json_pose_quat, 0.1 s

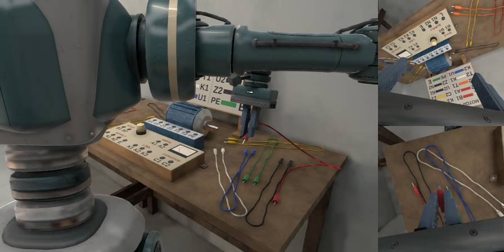R 242 -386 175, -20 13 -97, 62 79 -2, 11. L 420 182 401, 32 -42 -85, 95 19 26, 110. Base. Camera -429 -255 456, 93 4 -37, 4 -100 0
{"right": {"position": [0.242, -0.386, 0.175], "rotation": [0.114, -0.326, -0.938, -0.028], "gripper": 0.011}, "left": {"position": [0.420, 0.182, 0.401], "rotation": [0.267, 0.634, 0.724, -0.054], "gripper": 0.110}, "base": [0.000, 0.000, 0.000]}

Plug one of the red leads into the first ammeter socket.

{"right": {"position": [0.280, -0.331, 0.175], "rotation": [0.018, -0.329, -0.944, 0.000], "gripper": 0.000}}
